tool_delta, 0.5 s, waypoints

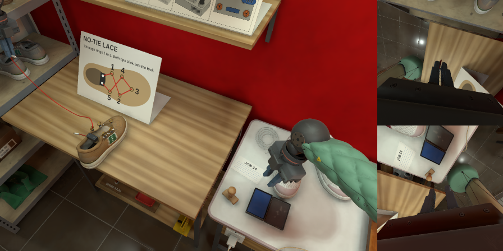R 241 732 371, -25 97 -5, 21 0 -98, 24. L -705 638 867, -10 98 -18, 44 20 88, 6. Base. Camera 928, -1 79 62, 100 1 0

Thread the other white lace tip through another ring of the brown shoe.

R500500500 L500500500500500500501 B500500500
